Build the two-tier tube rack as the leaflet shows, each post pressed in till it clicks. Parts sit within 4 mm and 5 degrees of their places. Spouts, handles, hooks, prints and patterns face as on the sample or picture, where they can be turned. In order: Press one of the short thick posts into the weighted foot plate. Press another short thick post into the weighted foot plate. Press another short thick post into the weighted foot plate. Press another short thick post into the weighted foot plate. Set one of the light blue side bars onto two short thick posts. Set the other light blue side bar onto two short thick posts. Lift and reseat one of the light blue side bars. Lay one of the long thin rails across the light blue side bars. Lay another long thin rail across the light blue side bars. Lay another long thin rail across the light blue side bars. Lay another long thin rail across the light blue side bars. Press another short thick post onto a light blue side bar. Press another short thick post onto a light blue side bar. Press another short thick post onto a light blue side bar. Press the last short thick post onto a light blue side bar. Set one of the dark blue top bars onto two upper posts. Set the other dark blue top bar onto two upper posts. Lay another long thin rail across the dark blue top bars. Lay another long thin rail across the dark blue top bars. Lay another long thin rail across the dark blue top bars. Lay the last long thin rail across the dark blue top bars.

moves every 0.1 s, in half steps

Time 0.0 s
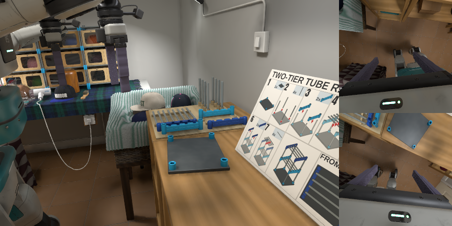C518 R460536423500600500541500409128e462480349 L397538469500600500542500409128e369486537

R500500500500500500497 L500500500500500500495
R500490496 L499488506
R500472487500500500484 L496470516500500500476
R498460465 L493456539
R496458437500500500484 L489454566500500500477e425488524
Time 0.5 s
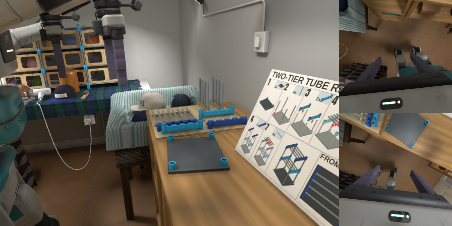C518 R460530417500600500541501409102e461479345 L396531475500600500541500409094e365484539

R497466418 L485460587e407492524
R495474408500500500485 L483466599502500501476e407512524
R496480403 L483472604e415520517
R496482403497500501484 L485476605502500501478
R496482402 L484480602e430516505
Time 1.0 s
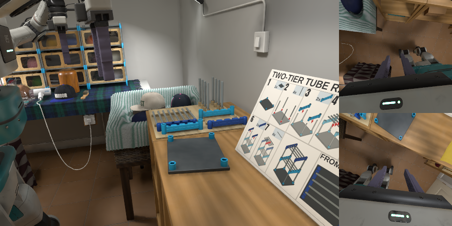C518 R459523392500600501541501409065e454480323 L391522502500600499541499409038e340487544

R495484401497500501484 L484484597502500501492e429498498
R495484401 L488490581e439494496
R496484402497500501486 L491502558e462500496
R496486411e448514440 L496508534
R498492425e446502448
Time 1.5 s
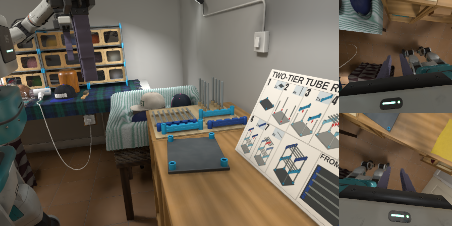C518 R457519366500600501541500409035e440486303 L388522518500600499541499409030e326488544

R498496434497498501495e447496455
R498502447e457502465
R499508463500500500500e470508476
R501508480e482506486
hold
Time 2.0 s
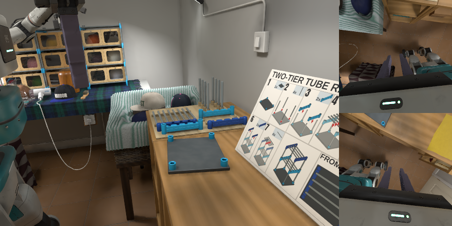C518 R457520356500600501542501409030e430487295 L389522518500600500541500409030e327488544

R500500500
hold
hold
B506500494
B518500483
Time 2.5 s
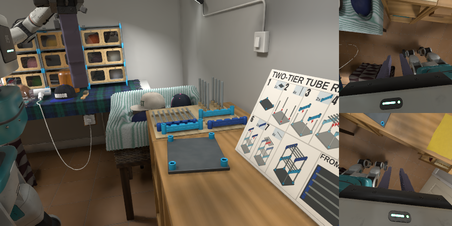C518 R457520355500600500541500409030e430487295 L391521518500600500540500408030e328488544

B532499470
R504504500 B544498459
R503502499 L506502501 B553498451
B559497445
B562497443
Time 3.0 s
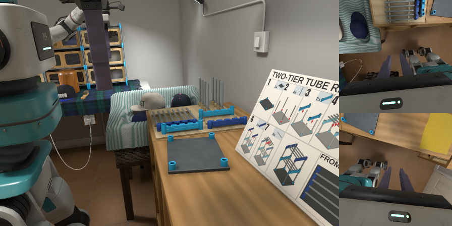C518 R472520346500600500524500403030e434487292 L436522519500600500524500403030e373488554

B561497444
B556497447
B548497454
B538498464
L496498499 B526499475
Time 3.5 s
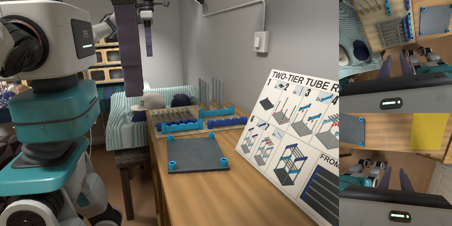C518 R486521335500600500507500400030e438487288 L480522511499600500506500400030e428488557

B512500488
R498498502 L494498501
R496498502
hold
hold
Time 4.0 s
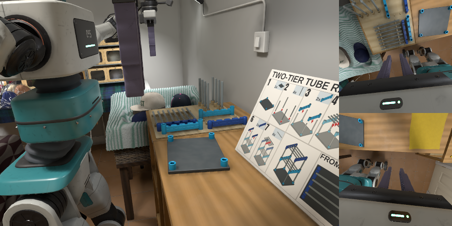C518 R486520334500600500506500400030e438487287 L481522511500600500505500400030e433488557

hold
hold
hold
E512494
E537482
E566469
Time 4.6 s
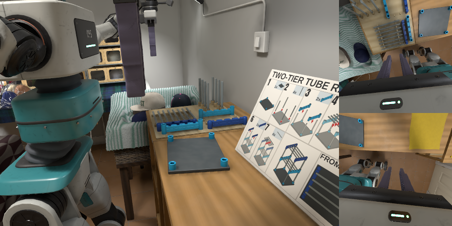C518 R486520334500600500506500400030e438487287 L481522511500600500505500400030e433488557

E581462
E574465
E548477
hold
hold
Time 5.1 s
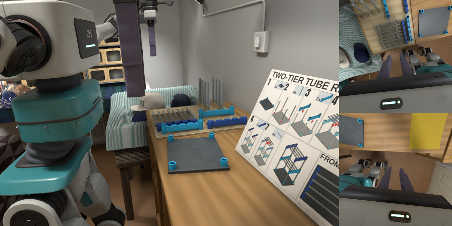C518 R486520334500600500506500400030e438487287 L481522511500600500505500400030e433488557

hold
hold
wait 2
L517498507501498498500
L539500516502494496500
L562516524504490493500
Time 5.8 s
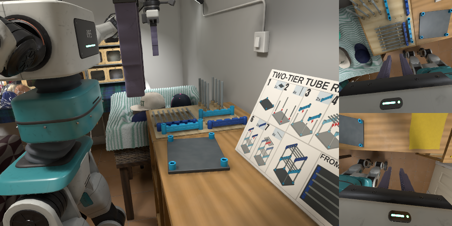C518 R486520334500600500506500400030e438487287 L485521512501600501507501400030e435488556

L579534531503486490500
L587546533503484490500
L590550534504486488500
L592550535505486487500e522504493
L589550536504484488500e525500491
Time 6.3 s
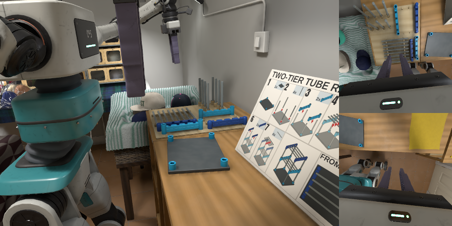C518 R486520334500600500506500400030e438487287 L508533521509600504521502402030e441490555

L590548534502484488500
L590550534503486486500
L592552535503486486500
L590550534502486488500
L586550534502486488500
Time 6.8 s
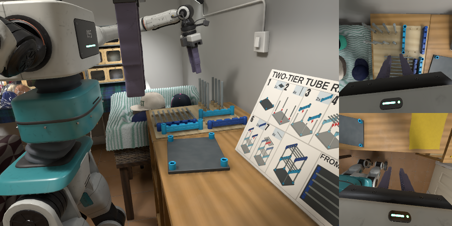C518 R486520334500600500506500400030e438487287 L533547531518598508534501406030e451492551

L577550530502488488500
L557544521503490490500
L534532513501494494500
L515518506500498496500
hold
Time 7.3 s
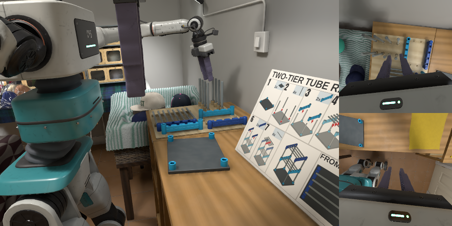C518 R486520334500600500506500400030e438487287 L545557536523597511541500409030e457495547

hold
hold
hold
L504516500
L504534500
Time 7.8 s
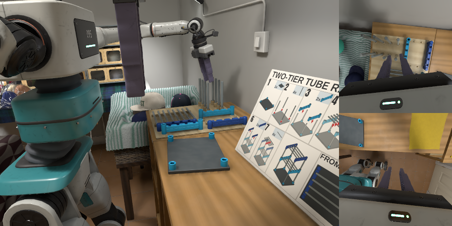C518 R486520334500600500506500400030e438487287 L546559536524597511541500409030e457496547

L502550501
L502554501
L500548500
L500536500
L500518500
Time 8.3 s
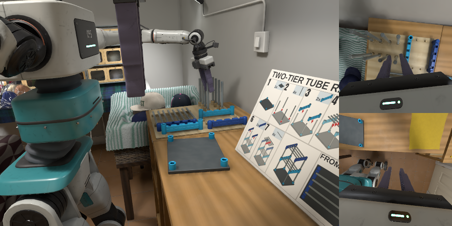C518 R486520334500600500506500400030e438487287 L546571536523597511541500409030e458500547

hold
hold
L500500500500498500470
hold
L500500500500500500500
hold
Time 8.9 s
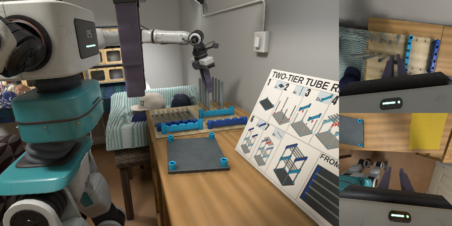C518 R486520334500600500506500400030e438487287 L546571536523597511542500409011e458500547

hold
hold
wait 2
Re498500499 L500478500e500484500
L500452500
L500426500
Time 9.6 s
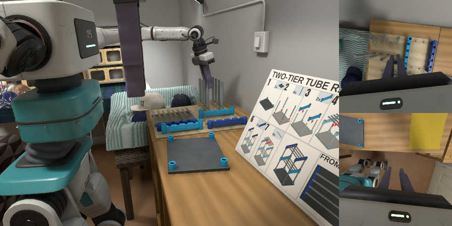C518 R486520334500600500506500400030e438487287 L546564536524597511542500409011e457498547

L499414493500502500500
L497424462501510503500
L496446427501518503500
L494474404501522503500
L493494394498524504500
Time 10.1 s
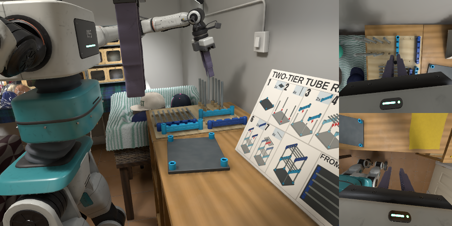C518 R486520334500600500506500400030e438487287 L545550519524597508529501404011e460492545

L494506392498524504500
L494510392499524502500
L494510392499526502500e530494473
L494510392499526502500e533490468
L494510392499524502500
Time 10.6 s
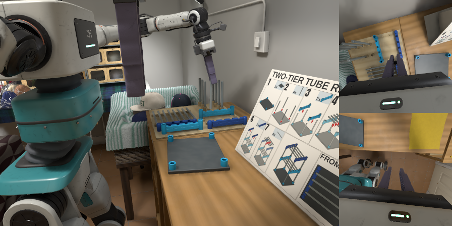C518 R486520334500600500506500400030e438487287 L543552490523597502506501400011e469491537

L493510394497524501500
L493510394497526501500
L494510392498526499500
L494510392498526499500
L493508394500526500500
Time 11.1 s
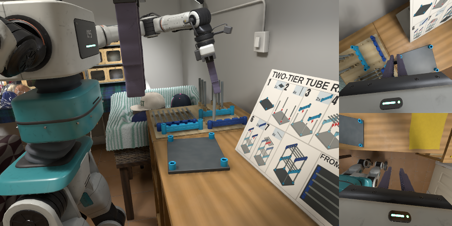C518 R486520334500600500506500400030e438487287 L541555460522597496481500402011e480491525

L495508395498524499500
L496510393498524499500
L494510392498526499500
L494508392499526497500
L493508394497524496500
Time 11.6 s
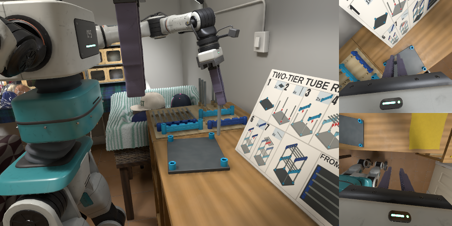C518 R486520334500600500506500400030e438487287 L540557431521597490459500409011e489493506

L493510394497524496500
L493514399499524497500
L494518409499522497500
L496522435499516497500
L499524463498508499500
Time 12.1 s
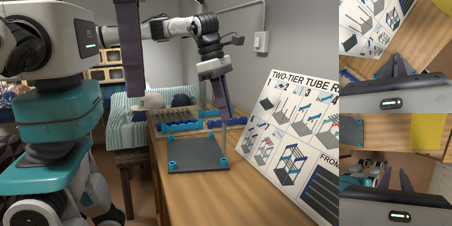C518 R486520334500600500506500400030e438487287 L538562409521597486443501418011e493496487

L500516487498502499500
hold
hold
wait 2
L500502500
L500508500
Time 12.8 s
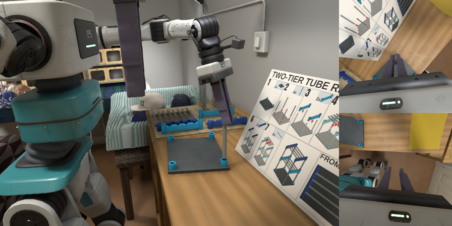C518 R486520334500600500506500400030e438487287 L538564407521597485442500418011e493497486

L498514499
L499518497
L500524500
L502528501
L502528501
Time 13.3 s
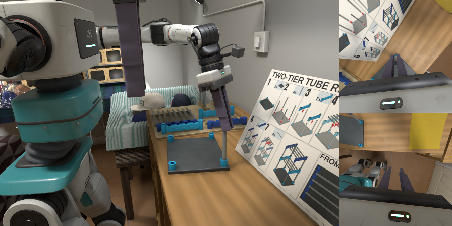C518 R486520334500600500506500400030e438487287 L538569407521597485442500418011e493500485

L500526500
L499526502
L499532502
hold
hold
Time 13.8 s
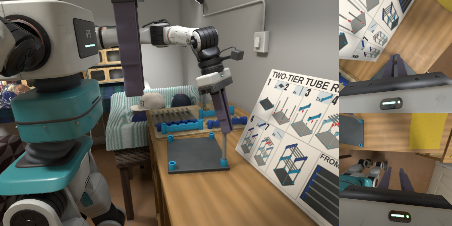C518 R485520334500600500506500400030e438487287 L538570407522596485442500418011e493500485

hold
L500522500501500503500
L500514500
L500508500
L500502500501500503515
hold
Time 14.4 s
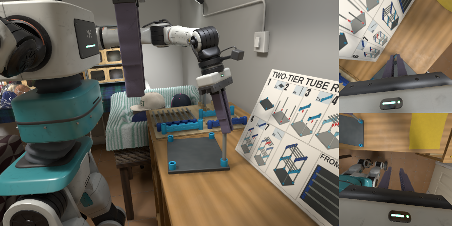C518 R486520334500600500506500400030e438487287 L538570407521596485442500418011e493500485

hold
hold
hold
hold
hold
hold
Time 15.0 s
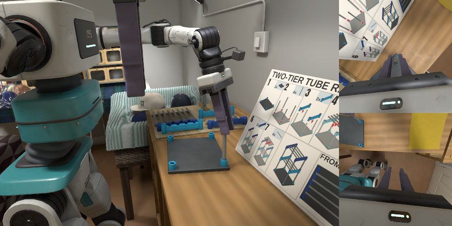C518 R486520334500600500506500400030e438487287 L538571407520597485442500418026e493500485

L500478500500502500504
L500454500
L502430501
L502414505500498500500
L506416528500492500500
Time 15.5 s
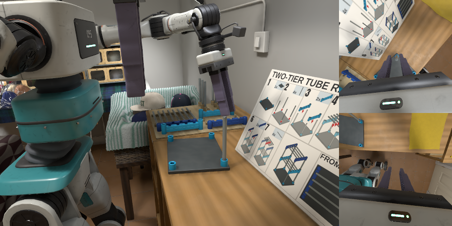C518 R486520334500600500506500400030e438487287 L538556407521597485442500419030e493493486

L511432556502486501500
L516460581501482503500
L519484596501480503500e488484566
L520498603501478503500
L520502603501476503500
